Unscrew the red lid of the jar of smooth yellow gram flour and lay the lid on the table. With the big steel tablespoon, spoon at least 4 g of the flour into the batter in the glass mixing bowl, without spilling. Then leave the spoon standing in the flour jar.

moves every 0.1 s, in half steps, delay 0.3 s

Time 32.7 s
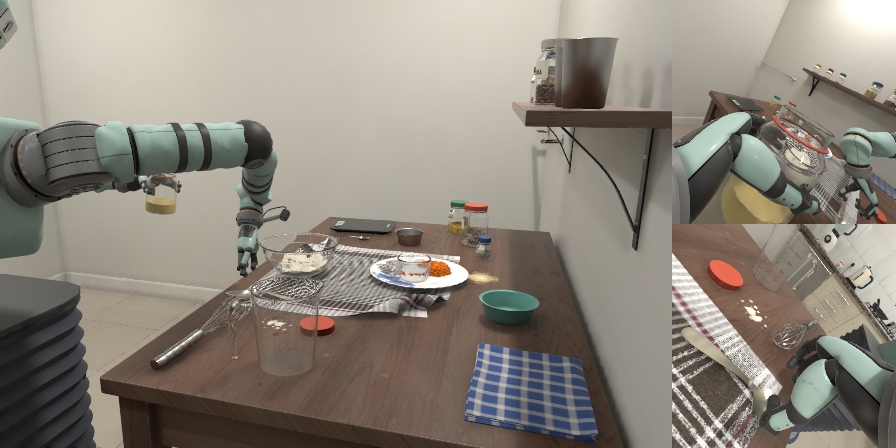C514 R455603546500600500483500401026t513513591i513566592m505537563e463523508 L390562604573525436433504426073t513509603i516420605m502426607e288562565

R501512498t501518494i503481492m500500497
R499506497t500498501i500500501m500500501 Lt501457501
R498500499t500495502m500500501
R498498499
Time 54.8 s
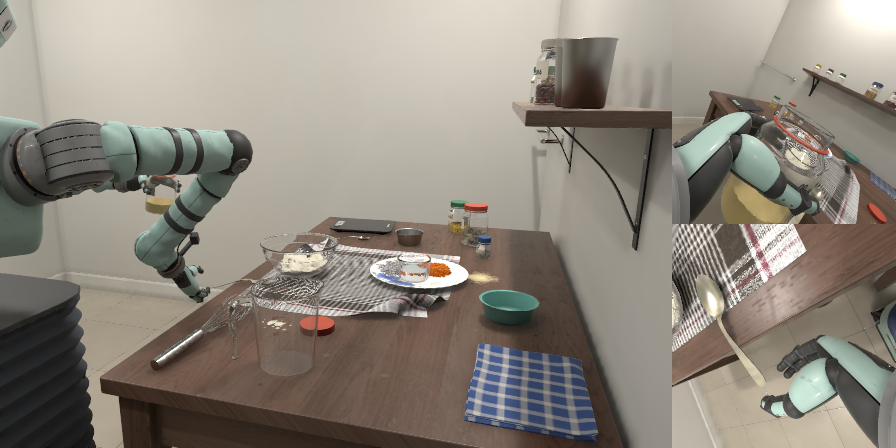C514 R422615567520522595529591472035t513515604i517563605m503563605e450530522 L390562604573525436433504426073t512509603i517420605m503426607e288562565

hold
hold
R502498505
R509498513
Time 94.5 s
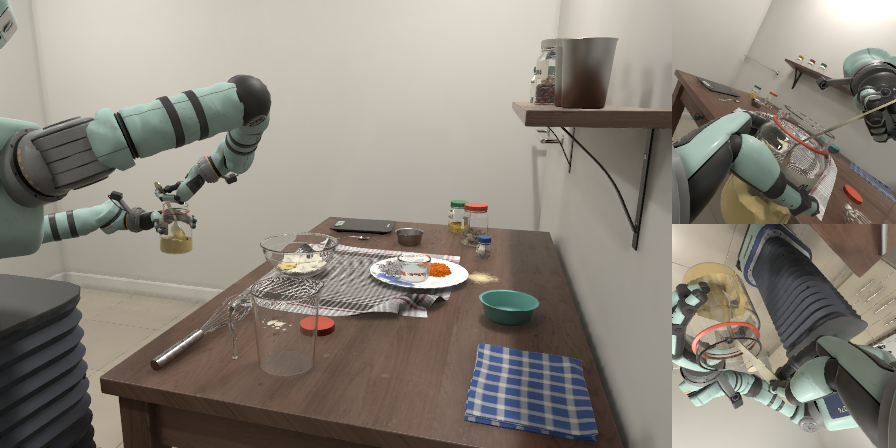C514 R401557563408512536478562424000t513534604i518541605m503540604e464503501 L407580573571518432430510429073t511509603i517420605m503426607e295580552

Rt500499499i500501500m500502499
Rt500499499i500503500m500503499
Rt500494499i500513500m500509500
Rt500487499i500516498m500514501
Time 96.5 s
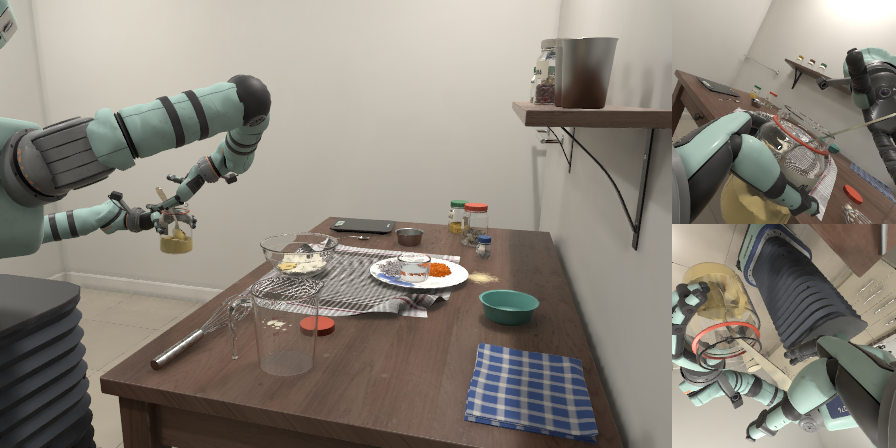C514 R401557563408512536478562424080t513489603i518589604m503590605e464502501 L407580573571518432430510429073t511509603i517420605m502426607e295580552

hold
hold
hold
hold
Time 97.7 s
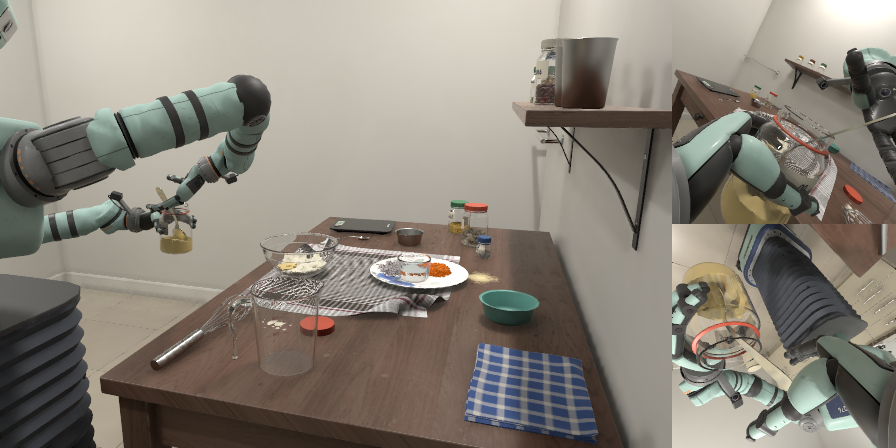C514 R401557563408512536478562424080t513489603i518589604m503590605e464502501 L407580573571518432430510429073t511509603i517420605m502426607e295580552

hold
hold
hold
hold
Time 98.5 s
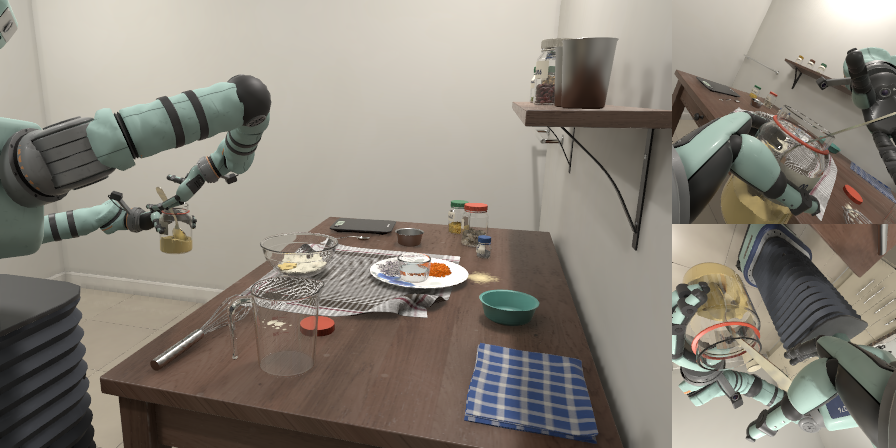C514 R401557563408512536478562424080t513489603i518589604m503590605e464502501 L407580573571518432430510429073t512509603i517420605m502426607e295580552

hold
hold
hold
hold
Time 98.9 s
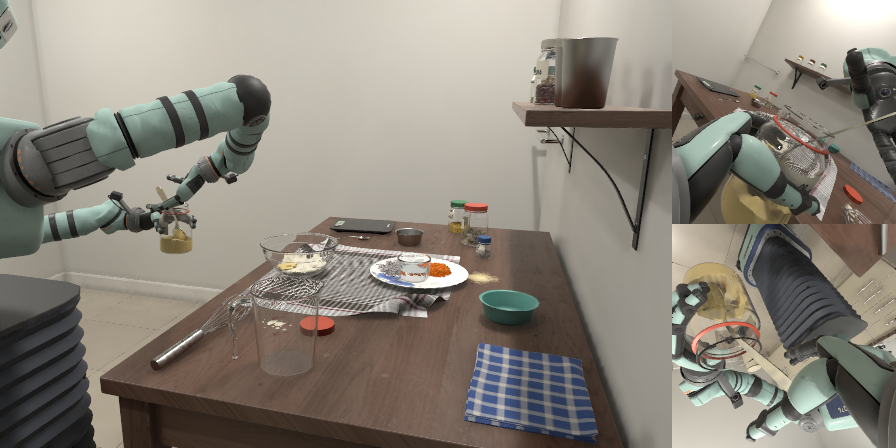C514 R401557563408512536478562424080t513489603i518589604m503590605e464502501 L407580573571518432430510429073t512509603i517420605m502426607e295580552

hold
hold
hold
hold
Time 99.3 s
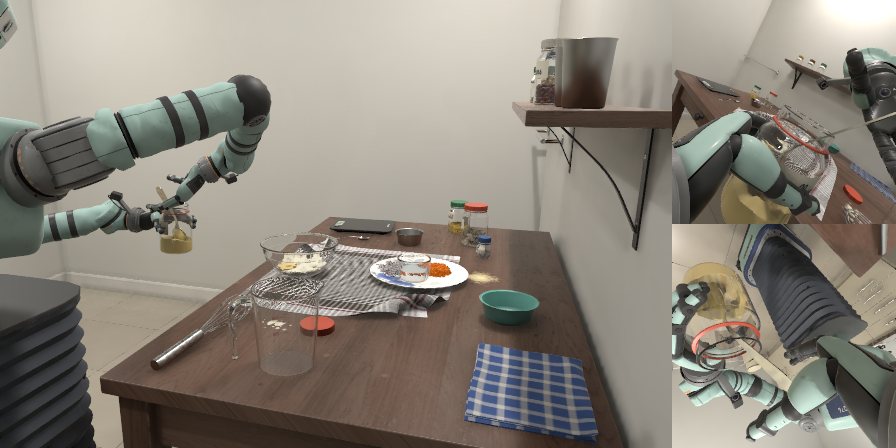C514 R401557563408512536478562424080t513489603i518589604m503590605e464502501 L407580573571518432430510429073t512509603i517420605m502426607e295580552

hold
hold
hold
hold
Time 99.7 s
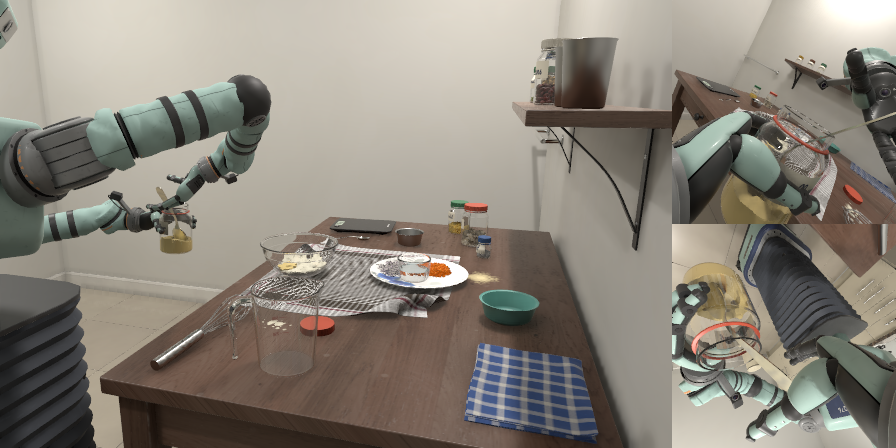C514 R401557563408512536478562424080t513489603i518589604m503590605e464502501 L407580573571518432430510429073t512509603i517420605m502426607e295580552

Lt502457501
hold
hold
hold
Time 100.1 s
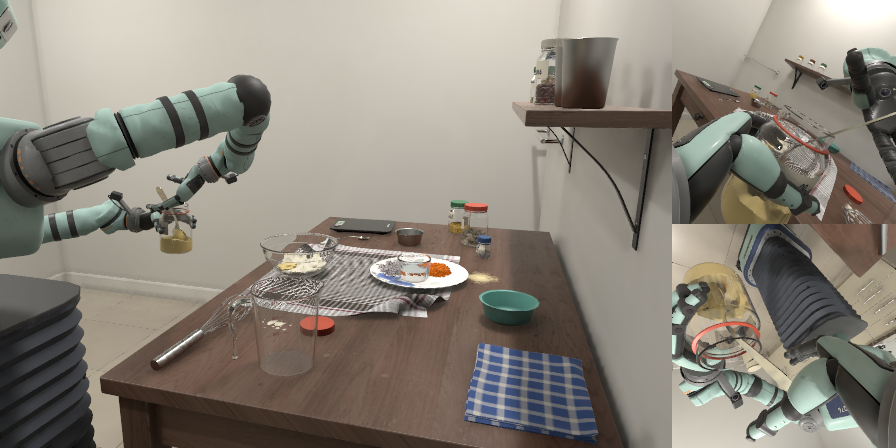C514 R401557563408512536478562424080t513489603i518589604m503590605e464502501 L407580573571518432430510429073t512509603i517420605m502426607e295580552

hold
hold
hold
hold
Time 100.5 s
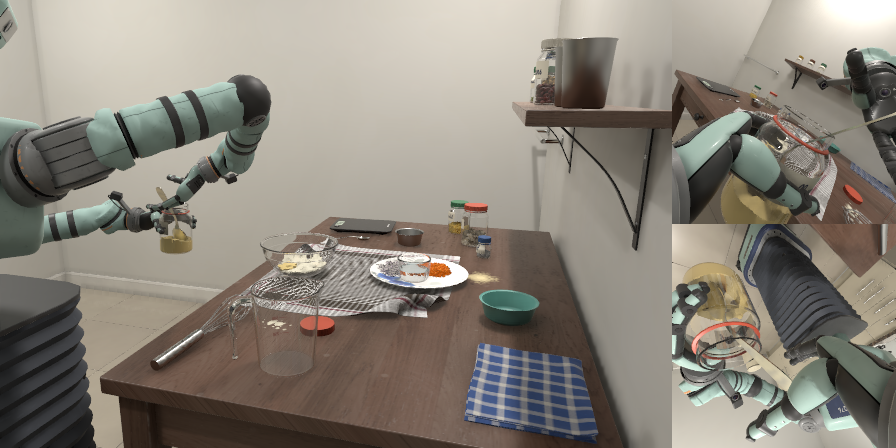C514 R401557563408512536478562424080t513489603i518589604m503590605e464502501 L407580573571518432430510429073t512509603i517420605m502426607e295580552

hold
hold
hold
hold
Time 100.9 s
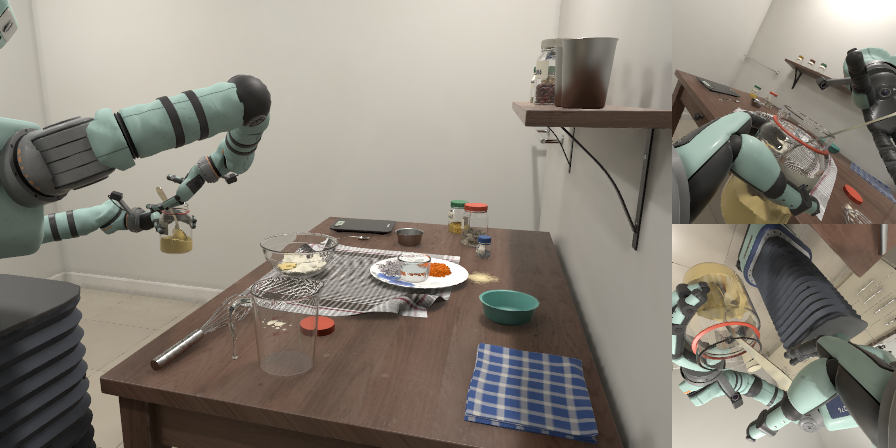C514 R401557563408512536478562424080t513489603i518589604m503590605e464502501 L407580573571518432430510429073t512509603i517420605m502426607e295580552

hold
hold
hold
hold
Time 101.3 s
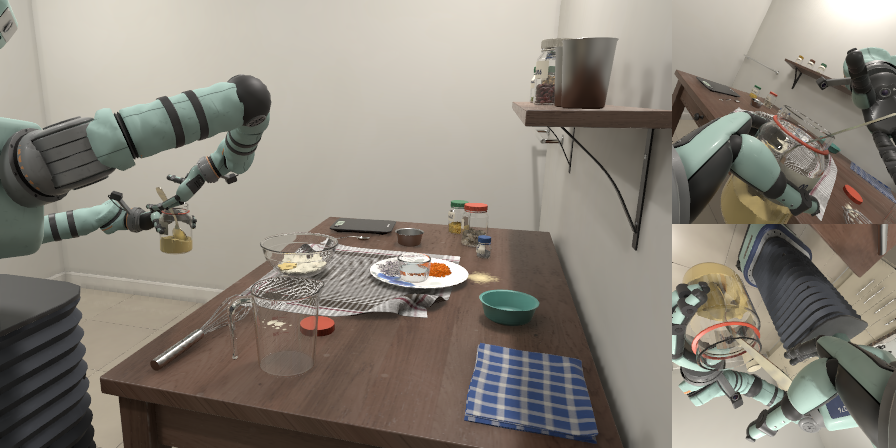C514 R401557563408512536478562424080t513489603i518589604m503590605e464502501 L407580573571518432430510429073t512509603i517420605m502426607e295580552

hold
hold
hold
hold
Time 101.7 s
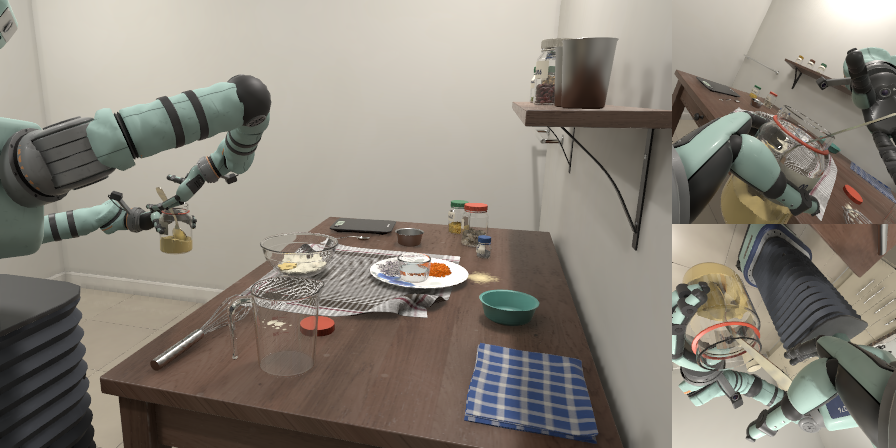C514 R401557563408512536478562424080t513489603i518589604m503590605e464502501 L407580573571518432430510429073t512509603i517420605m502426607e295580552

hold
hold
hold
hold
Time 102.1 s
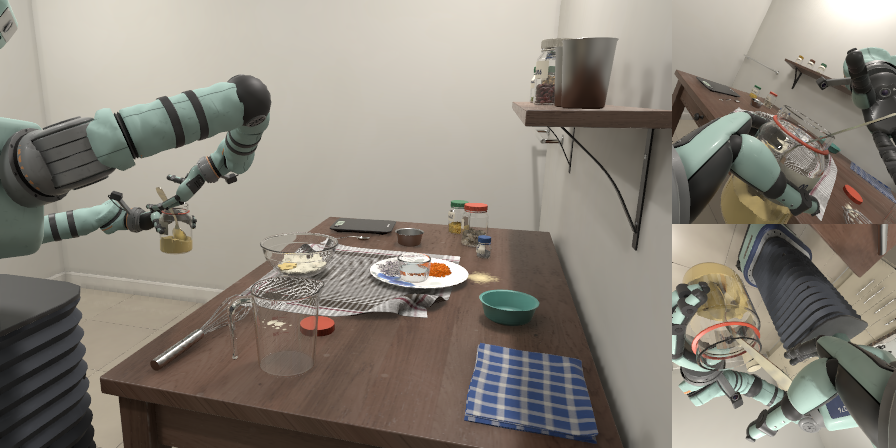C514 R401557563408512536478562424080t513489603i518589604m503590605e464502501 L407580573571518432430510429073t512509603i517420605m502426607e295580552

hold
hold
hold
hold
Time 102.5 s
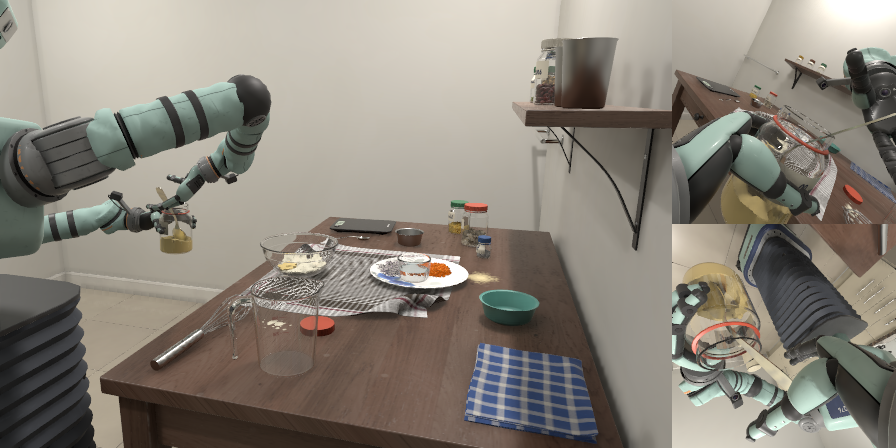C514 R401557563408512536478562424080t513489603i518589604m503590605e464502501 L407580573571518432430510429073t512509603i517420605m502426607e295580552

hold
hold
hold
hold
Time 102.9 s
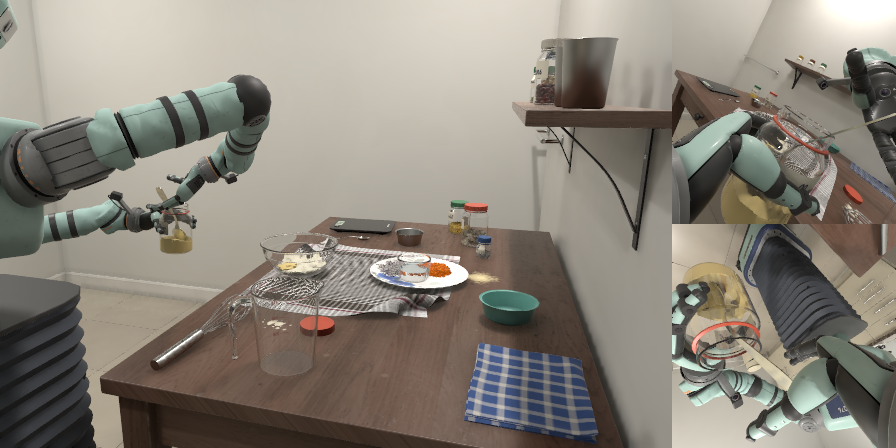C514 R401557563408512536478562424080t513489603i518589604m503590605e464502501 L407580573571518432430510429073t512509603i517420605m502426607e295580552

hold
hold
hold
hold
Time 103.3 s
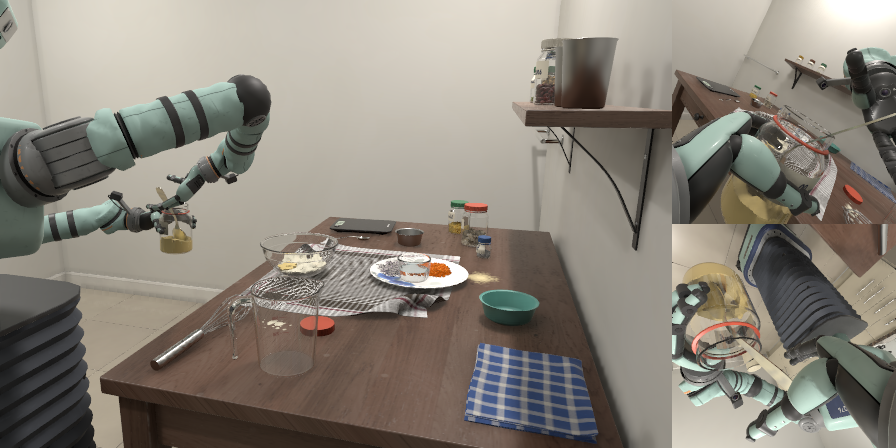C514 R401557563408512536478562424080t513489603i518589604m503590605e464502501 L407580573571518432430510429073t512509603i517420605m502426607e295580552

hold
hold
hold
hold
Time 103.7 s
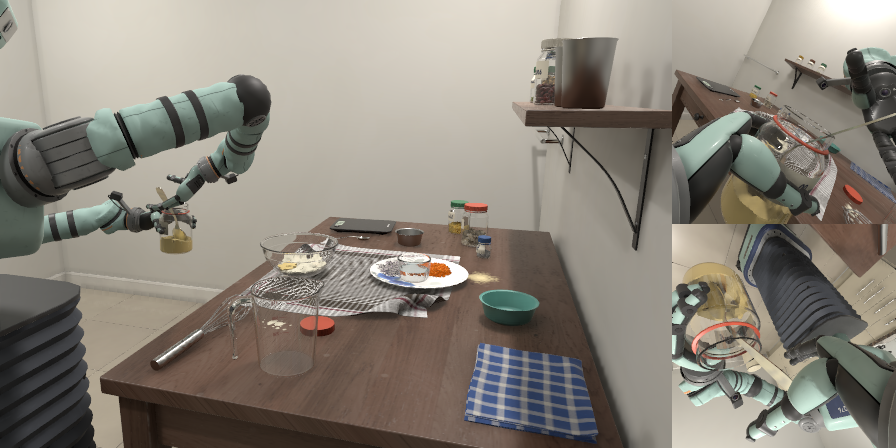C514 R401557563408512536478562424080t513489603i518589604m503590605e464502501 L407580573571518432430510429073t512509603i517420605m502426607e295580552

hold
hold
hold
hold
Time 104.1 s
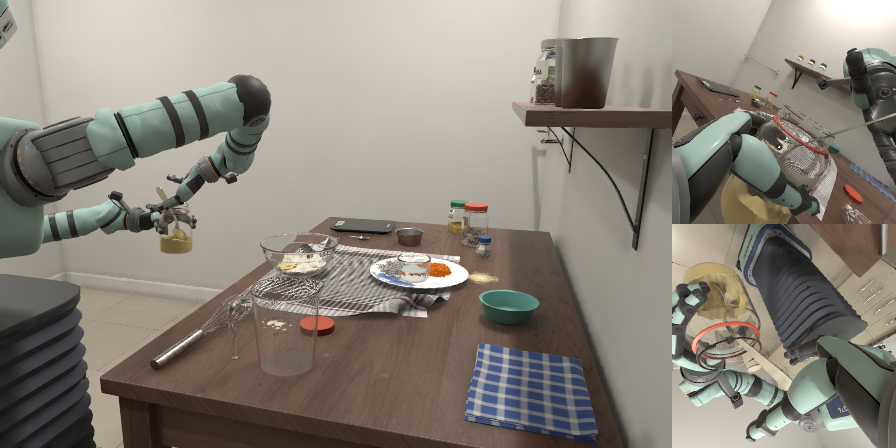C514 R401557563408512536478562424080t513489603i518589604m503590605e464502501 L407580573571518432430510429073t512509603i517420605m502426607e295580552

hold
hold
hold
hold
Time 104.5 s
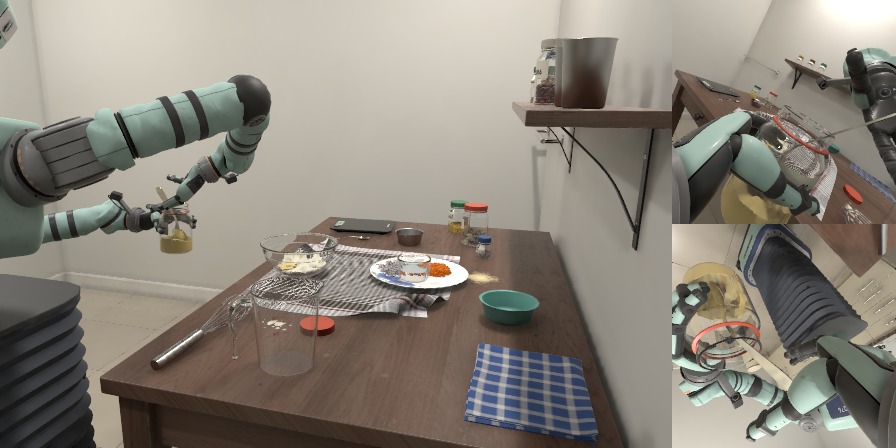C514 R401557563408512536478562424080t513489603i518589604m503590605e464502501 L407580573571518432430510429073t512509603i517420605m502426607e295580552

hold
hold
hold
hold
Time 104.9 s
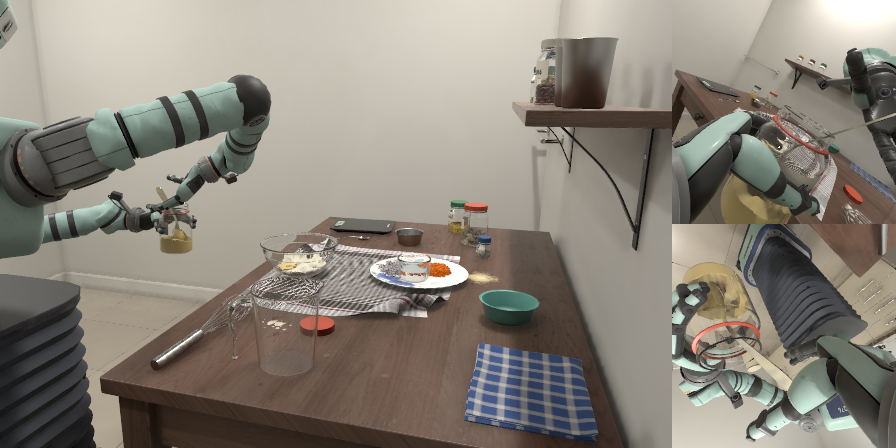C514 R401557563408512536478562424080t513489603i518589604m503590605e464502501 L407580573571518432430510429073t512509603i517420605m502426607e295580552

hold
hold
hold
hold
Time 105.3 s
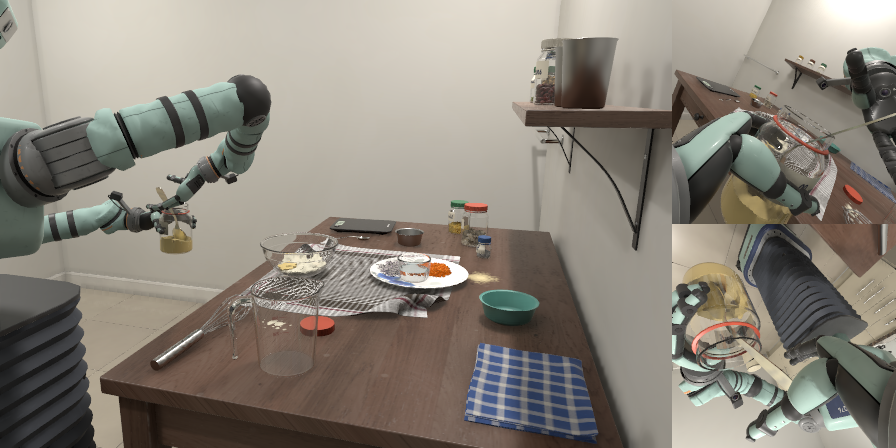C514 R401557563408512536478562424080t513489603i518589604m503590605e464502501 L407580573571518432430510429073t512509603i517420605m502426607e295580552

hold
hold
hold
hold
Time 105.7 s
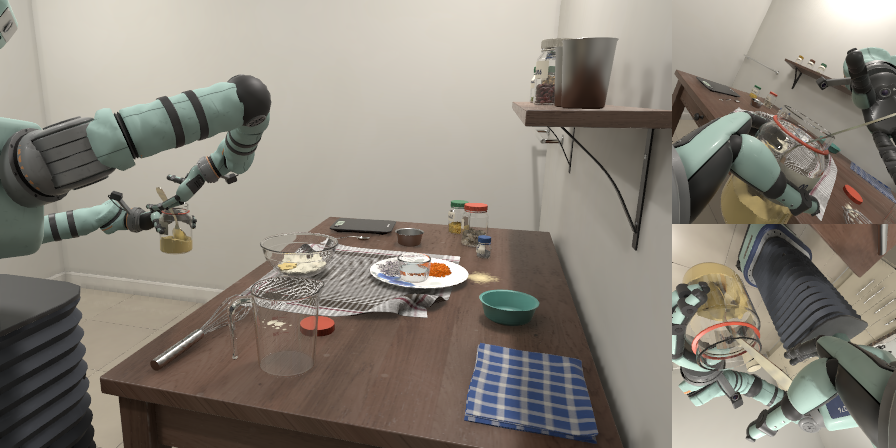C514 R401557563408512536478562424080t513489603i518589604m503590605e464502501 L407580573571518432430510429073t512509603i517420605m502426607e295580552

hold
hold
hold
hold
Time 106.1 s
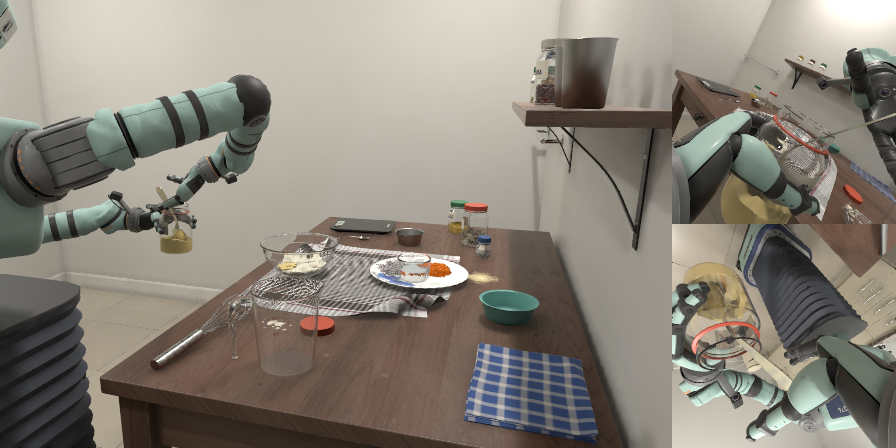C514 R401557563408512536478562424080t513489603i518589604m503590605e464502501 L407580573571518432430510429073t512509603i517420605m502426607e295580552

hold
hold
hold
hold
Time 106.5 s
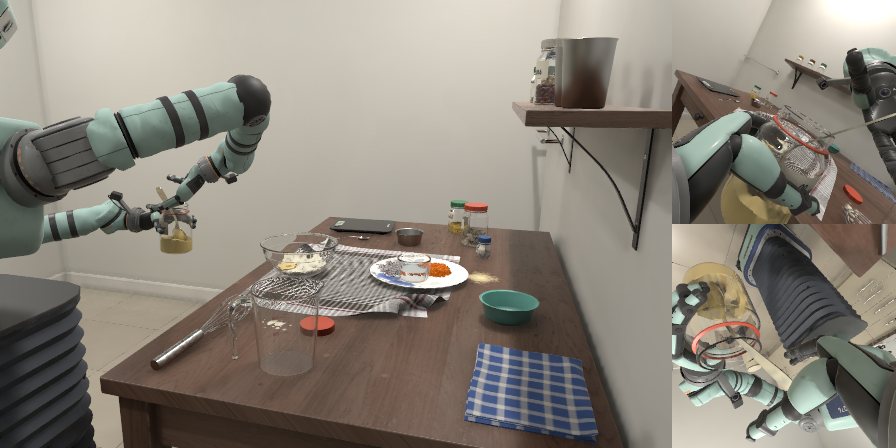C514 R401557563408512536478562424080t513489603i518589604m503590605e464502501 L407580573571518432430510429073t512509603i517420605m502426607e295580552

hold
hold
hold
hold
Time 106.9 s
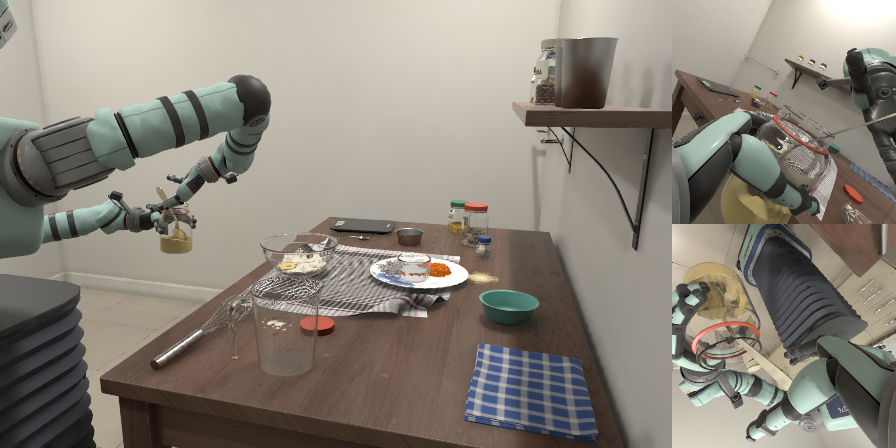C514 R401557563408512536478562424080t513489603i518589604m503590605e464502501 L407580573571518432430510429073t512509603i517420605m502426607e295580552

hold
hold
hold
hold
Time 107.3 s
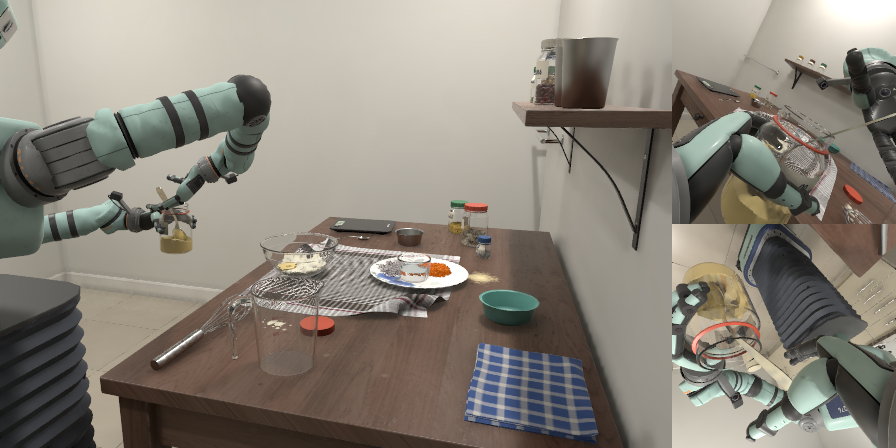C514 R401557563408512536478562424080t513489603i518589604m503590605e464502501 L407580573571518432430510429073t512509603i517420605m502426607e295580552

hold
hold
hold
hold
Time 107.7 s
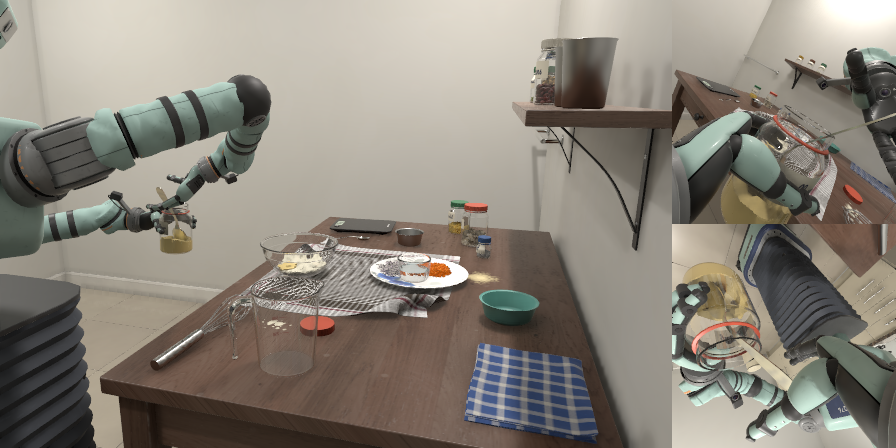C514 R401557563408512536478562424080t513489603i518589604m503590605e464502501 L407580573571518432430510429073t512509603i517420605m502426607e295580552

hold
hold
hold
hold
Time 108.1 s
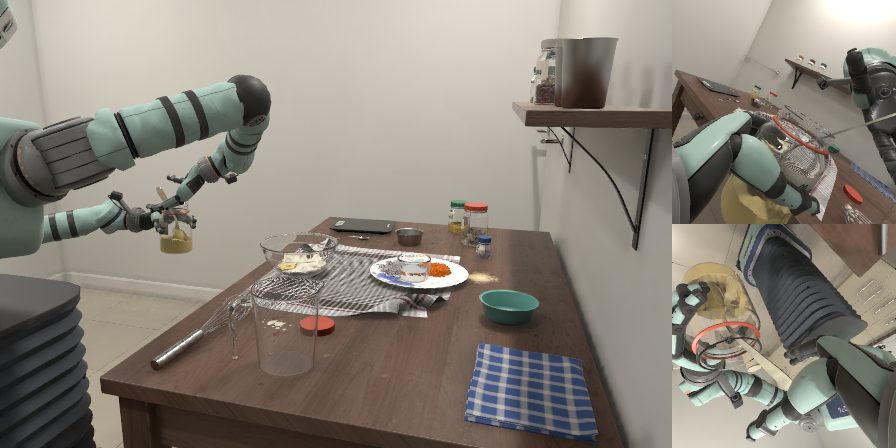C514 R401557563408512536478562424080t513489603i518589604m503590605e464502501 L407580573571518432430510429073t512509603i517420605m502426607e295580552

hold
hold
hold
hold
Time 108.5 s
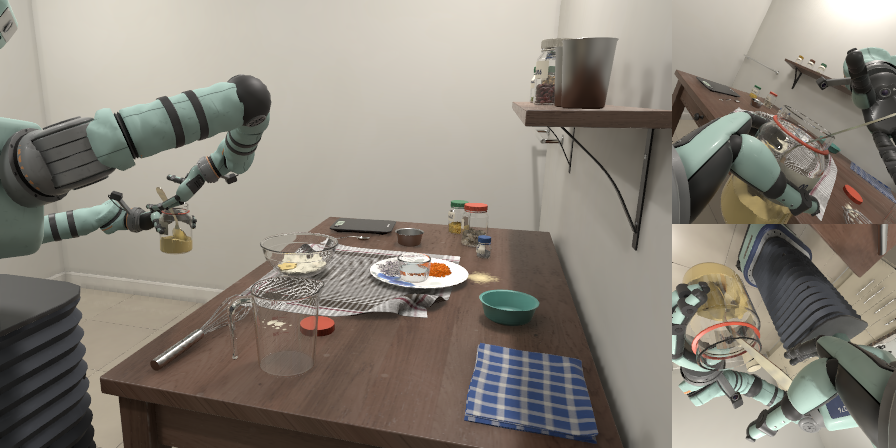C514 R401557563408512536478562424080t513489603i518589604m503590605e464502501 L407580573571518432430510429073t512509603i517420605m502426607e295580552

hold
hold
hold
hold
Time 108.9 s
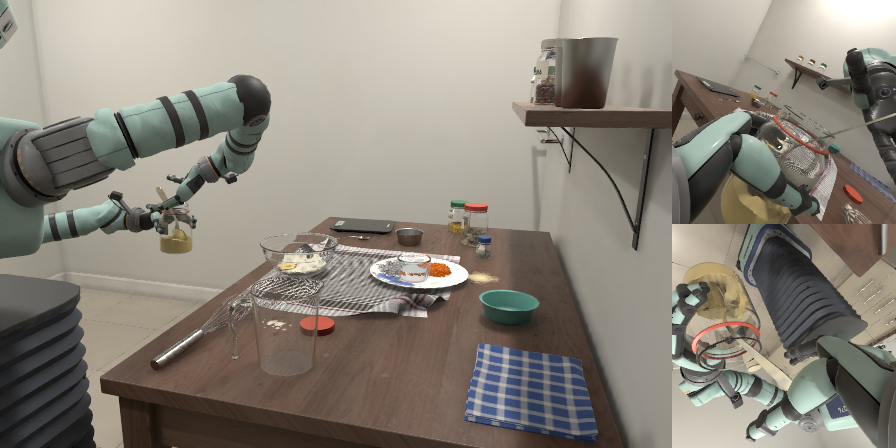C514 R401557563408512536478562424080t513489603i518589604m503590605e464502501 L407580573571518432430510429073t512509603i517420605m502426607e295580552

hold
hold
hold
hold
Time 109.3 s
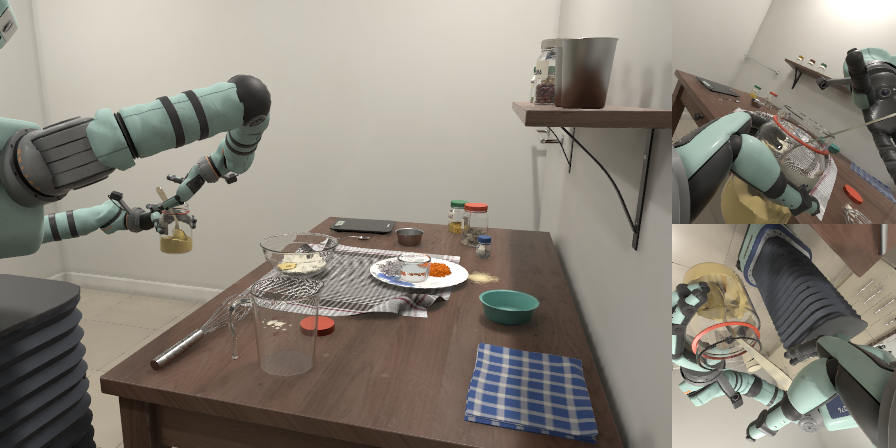C514 R401557563408512536478562424080t513489603i518589604m503590605e464502501 L407580573571518432430510429073t512509603i517420605m502426607e295580552

hold
hold
hold
hold
